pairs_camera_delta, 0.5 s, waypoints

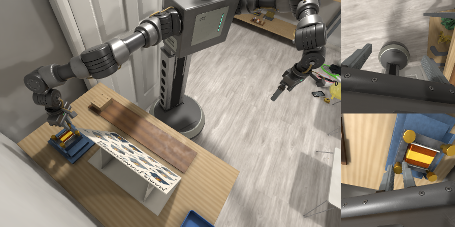R -496 55 902, -7 57 82, -11 81 -57, 19. L 517 -94 866, -7 57 82, -84 42 -36, 110. Base. Camera 901, 7 -57 -82

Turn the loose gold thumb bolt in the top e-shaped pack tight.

R: position x=+0 y=-1 z=+0 rotation rx=-4.5 ry=+39.2 rz=+56.5 grip=-18 | L: position x=+0 y=-1 z=+0 rotation rx=-0.1 ry=+0.0 rz=+0.0 | base forward=+0 left=+0 turn_left=+0.1
